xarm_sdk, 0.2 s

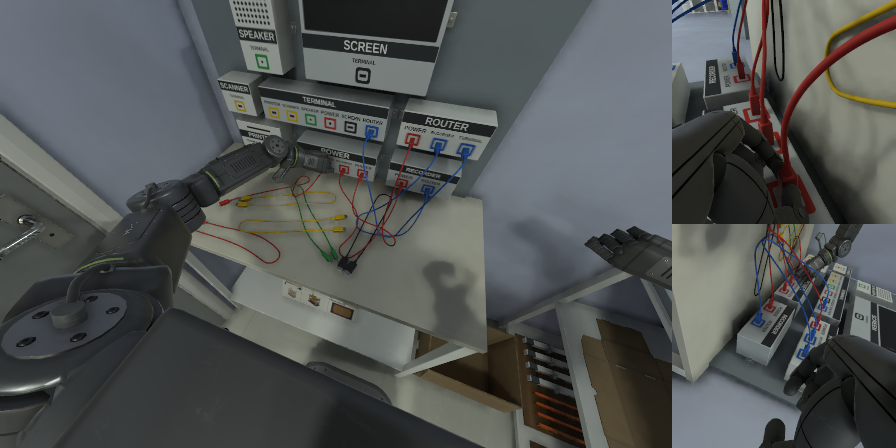R 503 -360 1056, 90 -8 -42, 9 100 0, 13, tips 15 22 90, 15 57 91, 6 36 62, -8 34 55, -18 33 50. L 689 276 914, 79 -2 -62, 2 100 0, 2, tips 17 -29 90, 15 -49 92, 5 -38 52, -8 -37 47, -19 -36 42. Base. Head 21 52. Camera 124 26 1395, 57 22 -79, 35 -94 0
right.set_servo_cartesian([502.6, -359.9, 1055.6, -179.7, 65.1, 175.2])
right.set_gripper_position(136)
right.move_thumb(14.6, 21.5, 90.5)
right.move_index(14.5, 57.5, 91.2)
right.move_middle(5.7, 36.5, 62.4)
right.move_ring(-8.2, 33.7, 55.4)
right.move_little(-17.7, 32.7, 49.8)
left.set_servo_cartesian([688.8, 275.9, 913.7, 179.8, 52.0, 178.5])
left.set_gripper_position(22)
left.move_thumb(16.6, -28.8, 90.4)
left.move_index(15.2, -48.7, 91.9)
left.move_middle(5.5, -38.2, 52.2)
left.move_ring(-8.3, -36.5, 46.8)
left.move_little(-18.9, -35.7, 42.5)
base.move(0.0, 0.0, 0.0)
head.move(20.5, 52.0)

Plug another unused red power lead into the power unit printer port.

right.set_servo_cartesian([502.5, -359.8, 1055.7, -179.7, 65.1, 175.2])
right.set_gripper_position(139)
right.move_thumb(14.7, 21.0, 90.1)
right.move_middle(5.7, 36.5, 62.1)
right.move_ring(-8.2, 33.8, 55.1)
right.move_little(-17.9, 33.1, 49.4)
left.set_servo_cartesian([688.4, 276.0, 913.8, 179.8, 51.9, 178.6])
left.set_gripper_position(0)
left.move_thumb(16.6, -42.8, 81.4)
left.move_index(18.2, -33.7, 81.9)
left.move_middle(5.5, -38.2, 51.3)
left.move_ring(-9.2, -36.5, 45.9)
left.move_little(-18.9, -35.7, 41.5)
base.move(-0.2, 0.0, 0.0)
